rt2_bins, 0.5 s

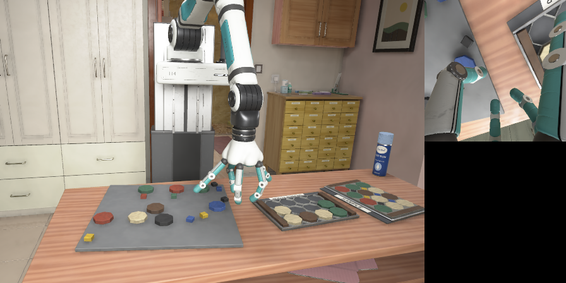R 599 130 71, 0 1 -100, 96 28 0, 54, tips 0 -35 147, 112 -36 130, 21 28 147, -21 28 147, -111 -36 131. Base. Camera 1347 -52 412, -96 13 -26, 13 99 4

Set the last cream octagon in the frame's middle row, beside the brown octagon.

0 132 33 128 128 128 138 167 128 128 128 128 128 128 128 128 128 128 128 128 127 128 127 128 128 128
